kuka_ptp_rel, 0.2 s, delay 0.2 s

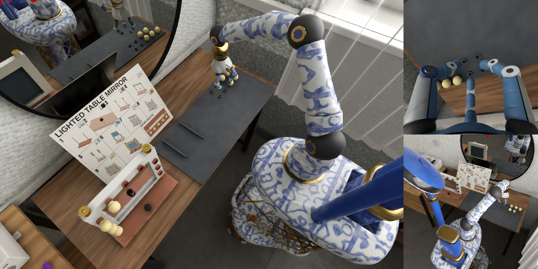R joints 35 44 31 84 -29 66 -34, 542 -162 113, -12 -8 -99, 79 59 -14, 40, tips 0 -28 147, 24 14 147, -24 14 146. Torso joints 469. Base. Camera 171 507 905, 30 -41 -86, -80 -60 0

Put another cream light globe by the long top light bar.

PTP_REL {A1 2.31, A2 1.90, A3 -0.82, A4 -1.13, A5 1.07, A6 -2.48, A7 -0.39}
GRIP(39.8)
